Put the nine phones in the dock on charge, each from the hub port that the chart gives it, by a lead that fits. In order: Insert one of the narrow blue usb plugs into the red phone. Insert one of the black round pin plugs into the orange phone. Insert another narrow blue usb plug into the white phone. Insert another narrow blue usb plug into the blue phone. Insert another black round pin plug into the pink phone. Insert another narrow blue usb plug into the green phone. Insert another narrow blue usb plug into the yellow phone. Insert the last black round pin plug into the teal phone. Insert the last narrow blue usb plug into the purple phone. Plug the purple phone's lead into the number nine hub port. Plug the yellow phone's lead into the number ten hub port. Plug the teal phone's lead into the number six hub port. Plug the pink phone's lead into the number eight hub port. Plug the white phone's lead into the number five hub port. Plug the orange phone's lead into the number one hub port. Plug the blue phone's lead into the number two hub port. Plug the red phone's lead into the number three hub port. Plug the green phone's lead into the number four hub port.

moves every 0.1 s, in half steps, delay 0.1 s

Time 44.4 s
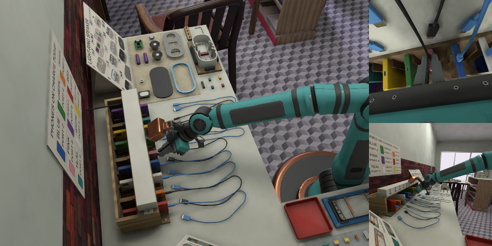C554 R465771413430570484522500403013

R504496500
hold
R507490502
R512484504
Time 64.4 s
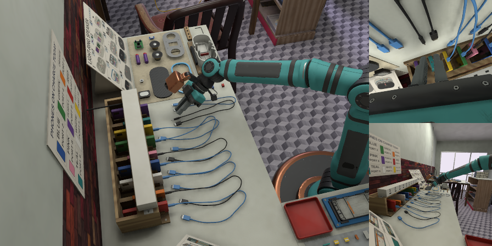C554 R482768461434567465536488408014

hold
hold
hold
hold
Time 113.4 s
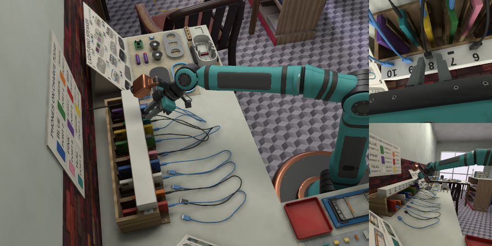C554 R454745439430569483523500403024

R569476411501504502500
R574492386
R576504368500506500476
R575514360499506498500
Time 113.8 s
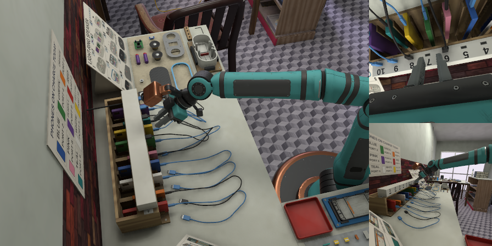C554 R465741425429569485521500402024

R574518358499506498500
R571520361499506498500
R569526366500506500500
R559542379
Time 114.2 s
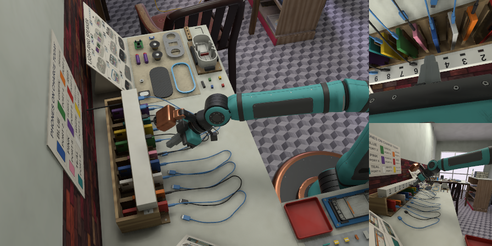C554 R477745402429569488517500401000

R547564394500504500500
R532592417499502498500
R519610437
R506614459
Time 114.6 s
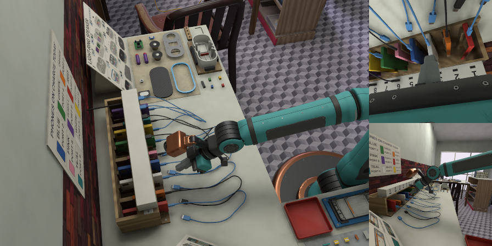C554 R484756385429569490515500401000

R497604475
R496580489
R494556496
R495532498
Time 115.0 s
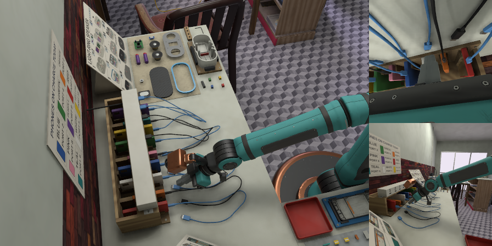C554 R484773381429570489515500401000

R496514500500500500526
hold
R498500501
R500498500
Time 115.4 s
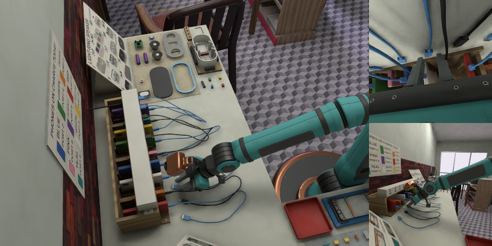C554 R483776381429570489515500401026

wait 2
R500498500
R500502500500502500500
R498506501
R498510501501504502500
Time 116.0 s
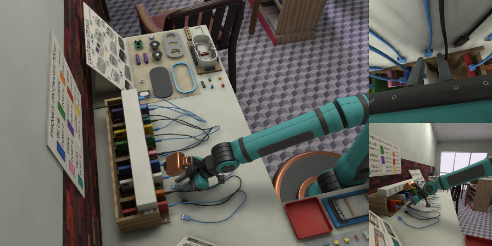C554 R482776381429570490515500401026

R498512501
R500510500
hold
hold
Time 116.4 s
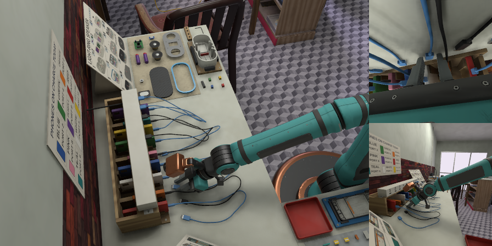C554 R482779381428569491513500401026

hold
R502498499500500500474
hold
hold
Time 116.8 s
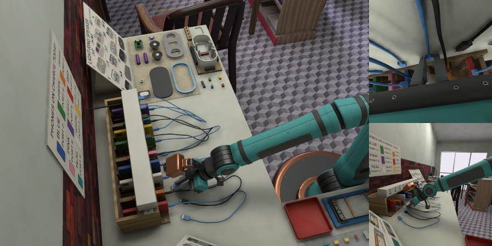C554 R482779381428569491513500401015

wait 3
R504492500
R509486501
R519466504
R528448506500498500500
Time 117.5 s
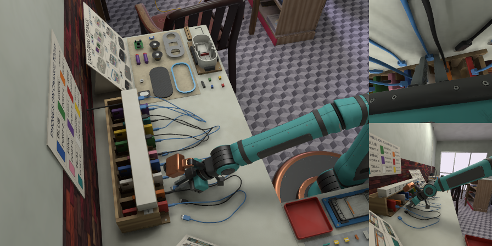C554 R482778381428569491513500401015

R527426520499496498500
R518414536499494498500
R496412557499492498500
R474416572500490500500
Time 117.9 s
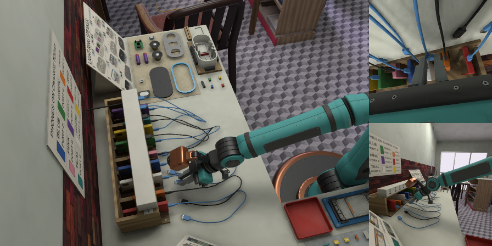C554 R486768384429570490514500401015

R456422586500490500500
R444426588500492500500
R433434582499494503500
R426442569501494502500
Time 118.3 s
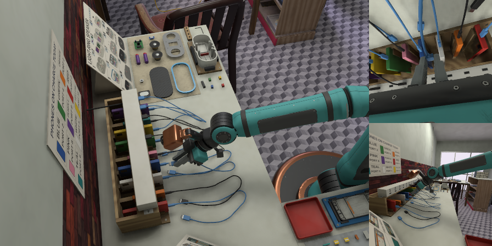C554 R480755396430570485520500402015

R427458549
R434472530501498502500
R454484513
R471490503
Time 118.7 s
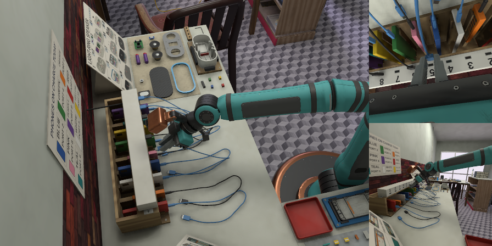C554 R468748406430570484523500403015

hold
hold
hold
hold
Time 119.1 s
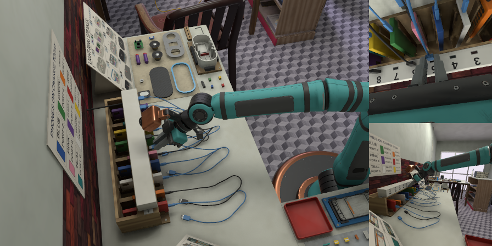C554 R464747406430569484523500403015

hold
R501496497
R499494498
R497494497
R494496496
R492496495
R488496496
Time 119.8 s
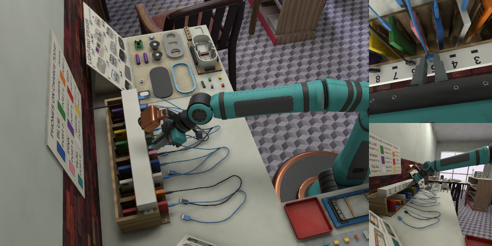C554 R463747406430569484523500403015

R485496495
R483496496
R481496495
R481498495
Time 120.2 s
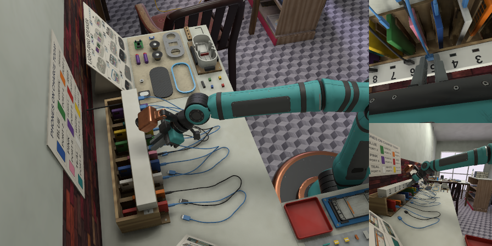C554 R461747405430570484523500403015

R478498493
hold
hold
hold
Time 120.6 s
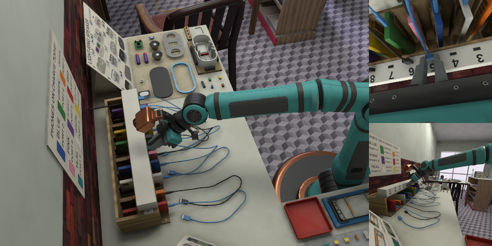C554 R460747405431571484523500403015

R495498498499500503500
R502496499500500500510
R502496499500500500509
hold
R506496500
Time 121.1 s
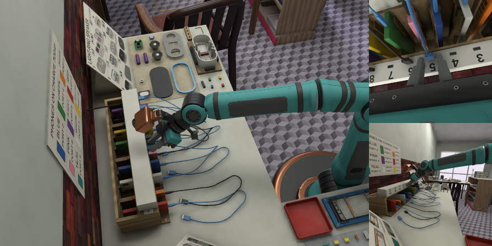C554 R459747405432571484523500403023

R507494502
R509490501499500503500
R513484499
R528474489500500504500
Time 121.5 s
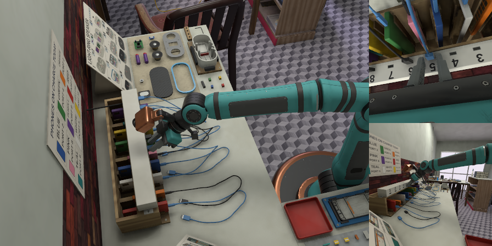C554 R459746405431571484523500403024

R546468476500502504500
R569472452501504504500
R586482428501506502500
R595500408500508500500
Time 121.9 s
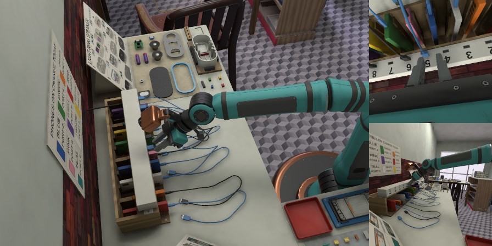C554 R466742402430569484522500402024

R597512396500510500476
R595524391500512500500
R589536391500512500500
R575556400
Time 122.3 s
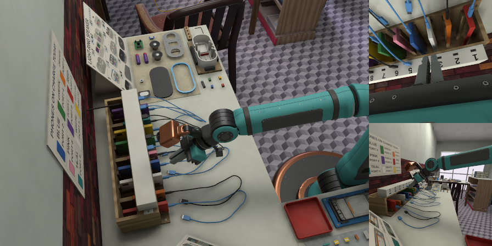C554 R481744386429569489516500401000

R557578414499506498500
R536598433
R517610449
R504608466
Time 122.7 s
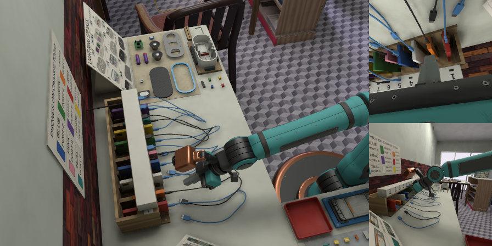C554 R492755371429569492512500401000

R497596482500500500500
R495574493500504500500
R495552498500510500500
R496530500500518500500
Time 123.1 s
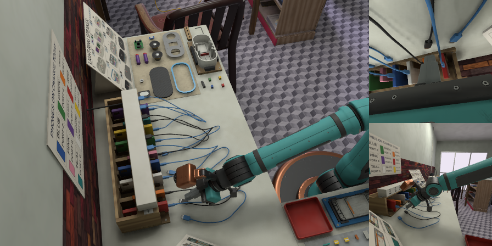C554 R491772367429570492511500401000

R496514500500524500526
R496504500500524500500
R496498501501520502500
hold
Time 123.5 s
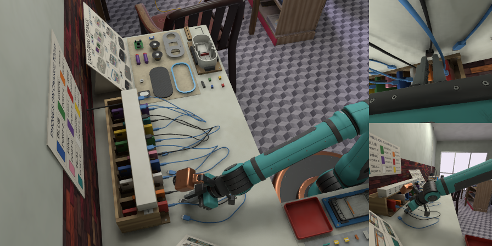C554 R490777367428570500500500400021

hold
hold
hold
hold
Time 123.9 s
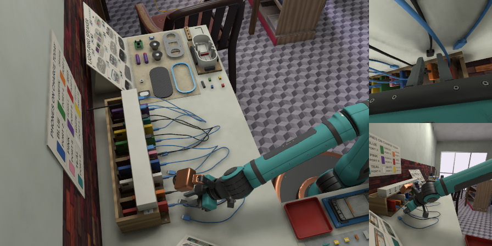C554 R490776367428569504495501400026

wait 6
R498500501497500499500
R496500500
R493506498
R493510498500502500500
R495512498
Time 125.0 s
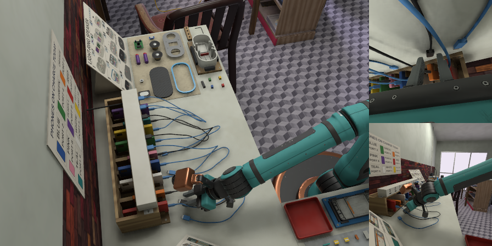C554 R489777367428570504495500400026

R497512499
hold
hold
hold
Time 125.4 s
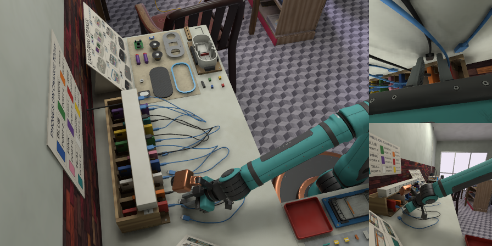C554 R488779366428570504494500400026

R502498499500500500474
hold
hold
R501498502
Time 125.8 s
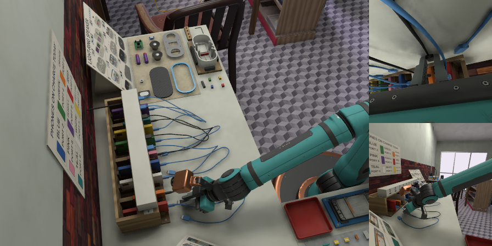C554 R488779366428570504494500400015

hold
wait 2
R503490501500498500500
R504478500500494500500
R511450500500486500500
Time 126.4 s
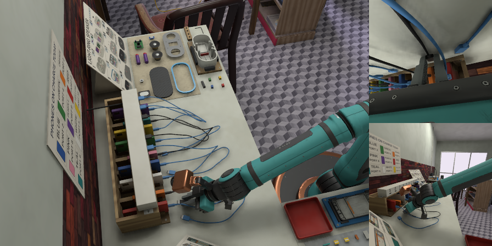C554 R488779367428570504494500400015

R515422499500476500500
R510396492498468501500
R494380485498464501500
R467380476498468501500
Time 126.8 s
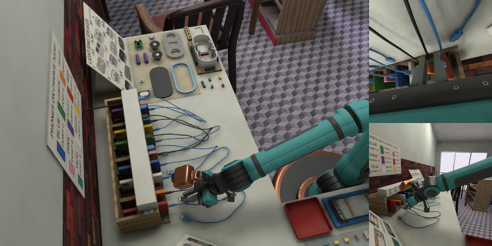C554 R490769366429570496505500400015

R444390470501474502500
R430416469501484502500
R428442474500490500500
R443468481
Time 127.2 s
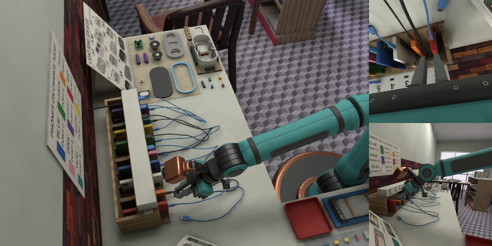C554 R483751362430570485521500402015

R464484490
R483492496
hold
hold
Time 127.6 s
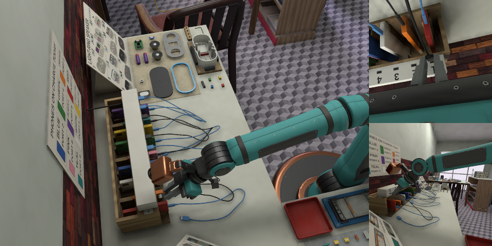C554 R475747360431570484523500403015

hold
R502498499
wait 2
R497498499501500502500
R493498498
R488498496
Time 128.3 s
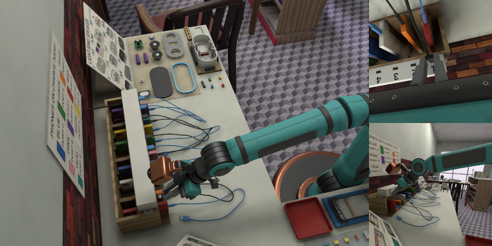C554 R474747359430570484523500403015

R485496495
R485496495
R483496496
R481496496
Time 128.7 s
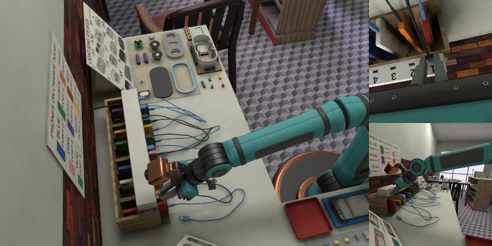C554 R472747359430570484523500403015

R479496495
R481496495
R486496497
hold
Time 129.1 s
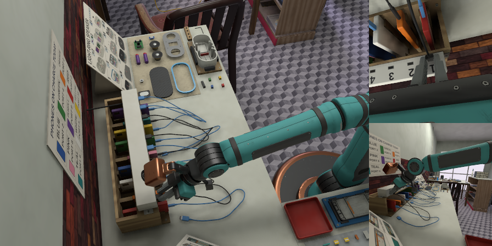C554 R470747358431571484522500403015

hold
hold
R495498498500500504500
R502498499501500502510
R502498499500500500509
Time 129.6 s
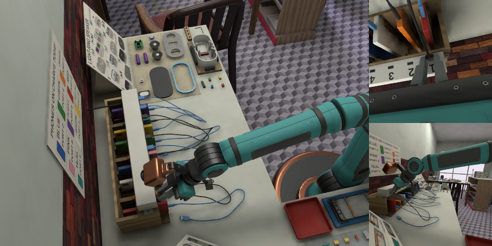C554 R470747358432571484523500403015

R507496502
R512486504499500503500
R513480506
R522472517500500504500
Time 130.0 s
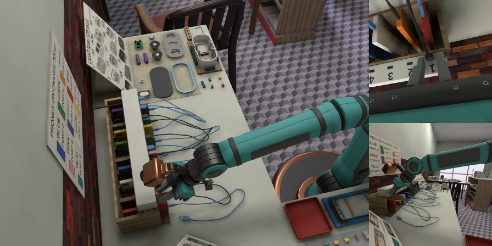C554 R470747358432571484522500403024

R531466535500502504500
R541466568500506504500
R545472596499510503500
R542486625500516500500
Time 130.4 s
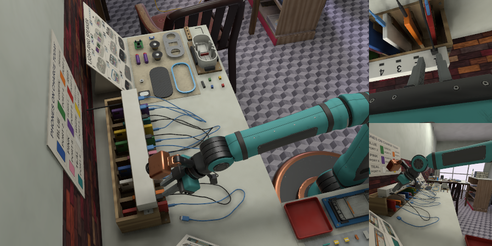C554 R474742363430570485521500402024

R534498639500520500476
R528518635500522500500
R522538618500520500500
R518568585500514500500
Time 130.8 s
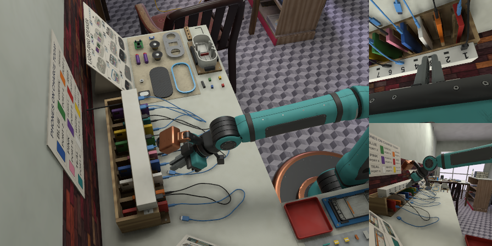C554 R480742384428569491512500401000

R511592556
R504614528502504499500
R498622511
R494614502
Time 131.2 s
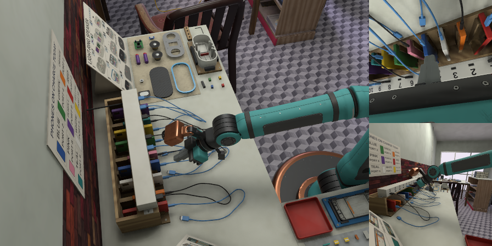C554 R482755396428569495506499400000

R494600500
R493574498
R494548500
R496526500
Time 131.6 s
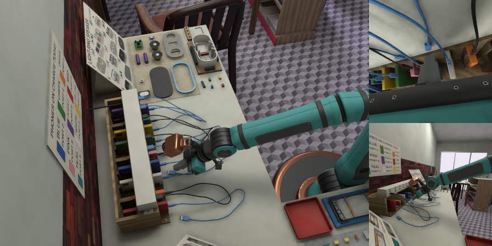C554 R480773396428569496505500400000

R496512500500500500526
R497502499
hold
R500496500
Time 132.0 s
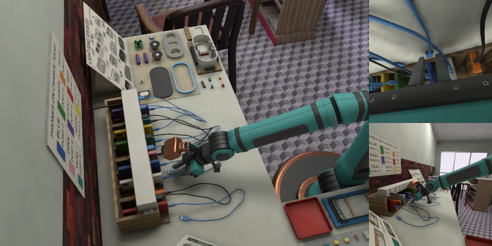C554 R479777396428570496505500400026

hold
hold
R498498501
R496500501
R492506501
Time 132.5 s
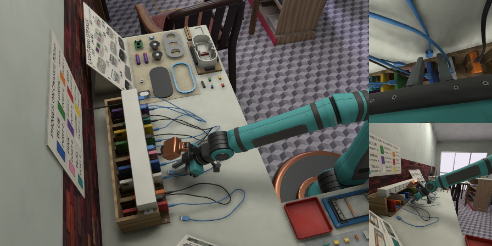C554 R479777396428570496505500400026

R489510500
R491512499
R494510500
hold
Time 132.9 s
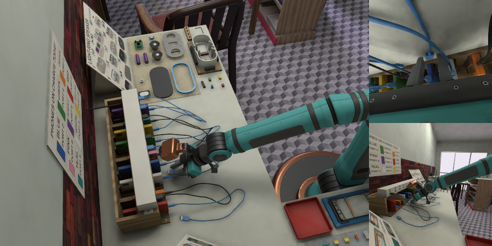C554 R477778396428570496505500400026

R500500500
hold
R502498499501500502474
hold
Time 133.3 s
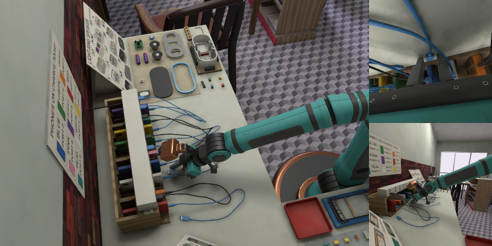C554 R477779396428570496505500400026

hold
R502498499
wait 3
R506492500
R513484499
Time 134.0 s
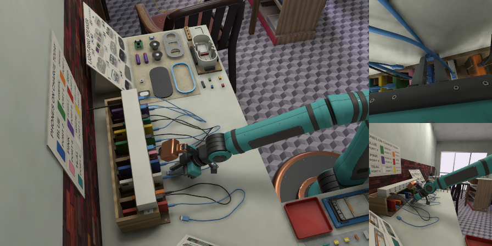C554 R477779396428569496505501400015

R528460500
R540436499499500498500
R547404499
R544380496
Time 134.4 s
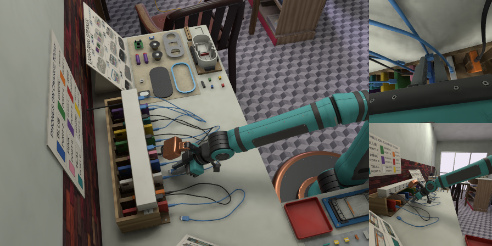C554 R480774396428569496505500400015

R529368491
R513368478500498500500
R497388452500490500500
R484416425500482500500
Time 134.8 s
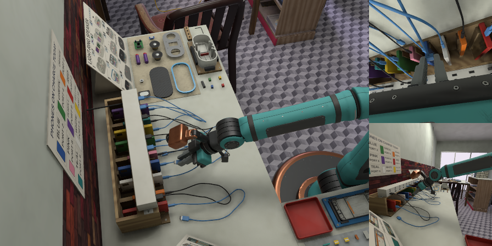C554 R485754395428570496506500400015

R468452401498476501500
R455482389498476501500
R444506404498480501500
R442516426
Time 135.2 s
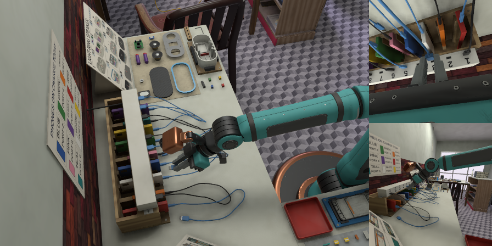C554 R481744381429570488516500401015

R454516458499492503500
R468508478
hold
hold
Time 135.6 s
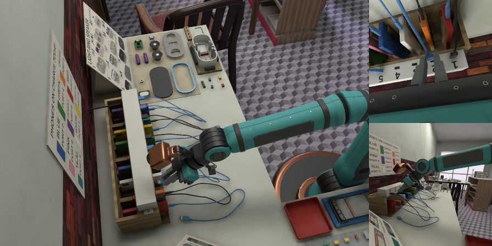C554 R473747372430570484522500402015

hold
hold
hold
R498498501
R496498500
